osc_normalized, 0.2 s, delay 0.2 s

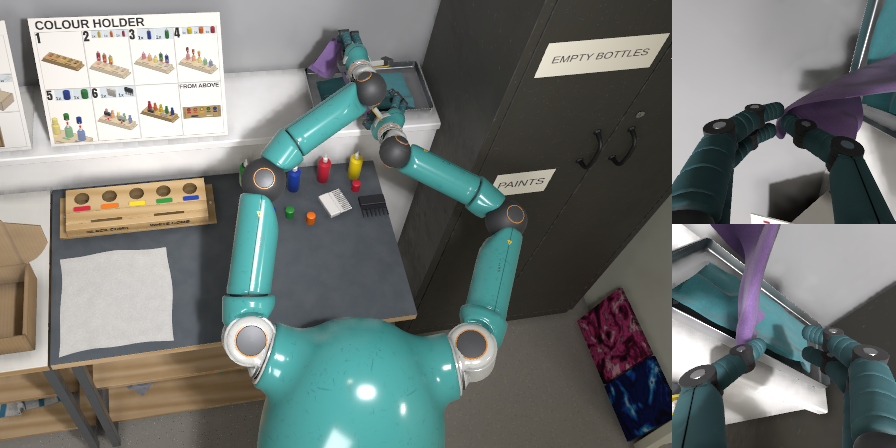R 741 -47 232, 94 5 -35, 28 -70 65, 34, tips 0 -26 145, 12 25 147, -12 25 146. L 791 64 371, 92 20 -33, -32 -7 -94, 0, tips 0 6 144, 12 -8 146, -12 -14 146. Base. Camera -498 188 1526, 55 -8 -83, 2 -99 11

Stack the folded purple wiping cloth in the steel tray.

[-0.016, 0.021, -0.005, 0.126, -0.008, -0.090, 0.46, 0.000, 0.000, 0.000, 0.000, 0.000, 0.000, 0.000, 0.000, 0.000, -0.001, 0.000, 0.011, 0.000, 0.000, 0.000, 1.00, 0.000, 0.000, 0.000, 0.000, 0.000, 0.000, 0.000, 0.000, 0.000, 0.000, 0.000, 0.000]
